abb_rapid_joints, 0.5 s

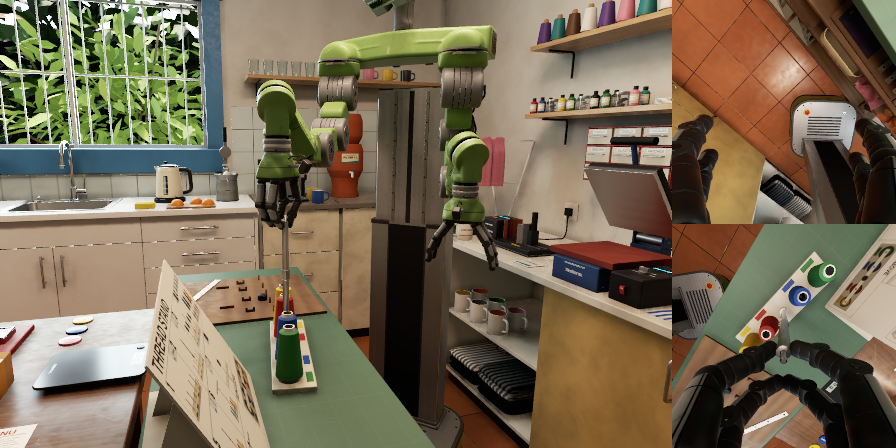R joints -15 38 26 53 113 156 134, 623 -51 308, 0 1 -100, 99 -11 0, 9, tips 18 -12 146, 18 13 146, -18 4 146, -18 -7 146. L joints 18 -39 64 90 64 -153 136, 358 288 207, 0 0 -100, 0 -100 0, 126, tips 18 74 147, 18 -74 147, -18 -74 147, -18 74 147. Torso joints 847. Base. Camera 1414 523 484, -86 -47 -18, -48 88 1
T_ROB_R: MoveAbsJ [-14.9,37.9,25.7,52.6,113.0,156.4,134.0], vmax, fine, tool0;
T_ROB_R: g_MoveTo 9.0;
T_ROB_R: Set_thumb [18.5,-12.4,146.5];
T_ROB_R: Set_index [18.4,12.5,146.1];
T_ROB_R: Set_middle [-18.4,4.1,146.0];
T_ROB_R: Set_ring [-18.4,-7.1,146.4];
T_ROB_L: MoveAbsJ [18.1,-38.9,63.6,90.0,64.1,-152.7,136.0], vmax, fine, tool0;
T_ROB_L: g_MoveTo 126.1;
T_ROB_L: Set_thumb [18.4,74.0,146.6];
T_ROB_L: Set_index [18.4,-74.1,146.5];
T_ROB_L: Set_middle [-18.4,-74.1,146.5];
T_ROB_L: Set_ring [-18.4,74.1,146.5];
Set_torso [847.3];
Set_base [0.0,0.0,0.0];

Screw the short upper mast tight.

T_ROB_R: MoveAbsJ [-15.6,36.8,26.2,54.5,108.6,161.0,157.5], vmax, fine, tool0;
T_ROB_R: g_MoveTo 0.0;
T_ROB_R: Set_thumb [18.8,-2.8,142.5];
T_ROB_R: Set_index [18.4,0.4,141.2];
T_ROB_R: Set_middle [-18.4,-8.0,140.2];
T_ROB_R: Set_ring [-18.4,4.6,141.1];
T_ROB_L: MoveAbsJ [18.1,-39.2,64.4,89.6,64.6,-153.3,136.4], vmax, fine, tool0;
Set_torso [844.5];
Set_base [0.0,0.1,0.0];
